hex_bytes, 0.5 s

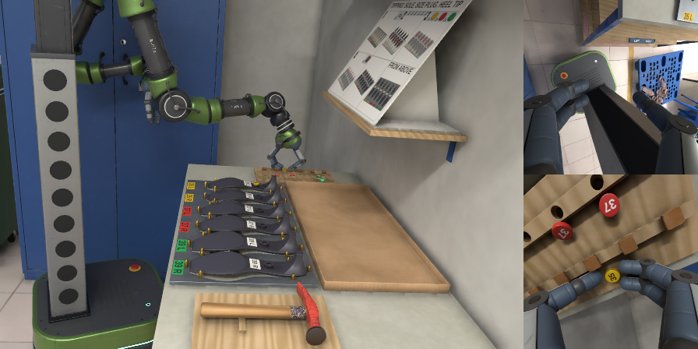R 127 511 1501, 0 100 0, -94 0 34, 20, tips 0 -19 130, 12 18 131, -12 18 130. L -360 389 1601, 15 91 -40, -4 -39 -92, 58, tips 0 39 146, 12 -37 147, -12 -37 147. Base. Camera 1321, 3 33 94, 100 -9 0

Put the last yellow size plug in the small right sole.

800800800800800800EC68008487FA8007C37FE8007C080180080080080080080089B800800800800800800800800800800800800
